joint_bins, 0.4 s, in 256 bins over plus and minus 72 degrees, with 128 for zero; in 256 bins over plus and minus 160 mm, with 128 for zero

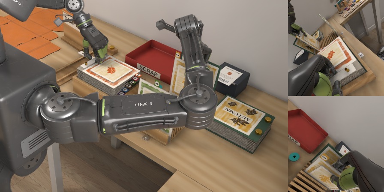R joints 98 51 -84 92 71 -77 39, 576 -274 953, -4 -6 -100, 100 2 -4, 2, tips 15 37 124, 24 54 126, 5 53 125, -11 43 56, -22 42 51. L joints 101 40 -101 96 123 -56 -45, 466 76 882, 1 -1 -100, 0 100 -1, 9, tips 17 -29 107, 18 -61 109, 6 -43 74, -10 -40 66, -21 -39 59. Torso joints 300. Base. Camera -381 -715 1632, 66 43 -62, 59 -80 7

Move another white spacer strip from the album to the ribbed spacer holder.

127 128 128 127 129 129 127 0 128 128 128 128 128 128 128 128 128 128 128 128 128 128 128 128 128 128 128 128 128 128 0 129 125 127 129 132 127 128 128 124 128 128 124 128 128 126 128 128 128 128
